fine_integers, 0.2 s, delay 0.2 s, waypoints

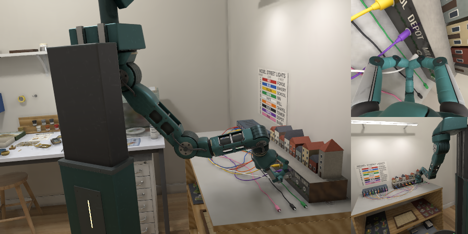R 354 -517 39, 33 -53 -78, -53 -79 32, 1, tips 0 -10 137, 5 3 134, -9 5 137. Base. Camera -766 -664 572, 85 47 -24, 47 -88 -7
35376,-51703,3888,25154,-6237,6561,76,0,-975,13704,518,299,13443,-892,515,13718,0,0,0

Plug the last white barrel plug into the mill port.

36487,-53378,4288,25158,-6228,6564,0,0,121,12902,-498,-310,12607,486,-272,12519,21,0,-10
